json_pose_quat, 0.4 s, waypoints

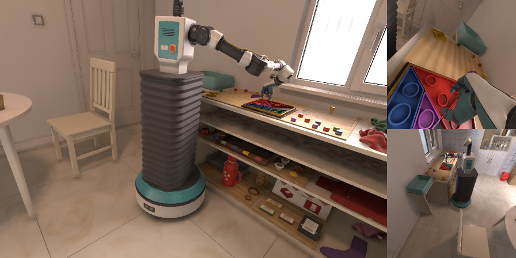R 387 -535 881, 0 1 -100, 56 83 1, 25, tips 15 19 124, 15 75 126, 7 43 73, -10 41 64, -22 40 58. Base. Camera -1129 -728 1215, 82 41 -40, 47 -88 7
{"arm": {"position": [0.387, -0.535, 0.881], "rotation": [0.000, -0.296, -0.955, -0.007], "gripper": 0.025, "thumb": [0.015, 0.019, 0.124], "index": [0.015, 0.075, 0.126], "middle": [0.007, 0.043, 0.073], "ring": [-0.010, 0.041, 0.064], "little": [-0.022, 0.040, 0.058]}, "base": [0.000, 0.000, 0.000]}

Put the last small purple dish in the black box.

{"arm": {"position": [0.478, -0.493, 0.881], "rotation": [-0.003, -0.541, -0.841, -0.008], "gripper": 0.026, "middle": [0.007, 0.044, 0.074], "ring": [-0.010, 0.040, 0.066], "little": [-0.021, 0.039, 0.059]}}
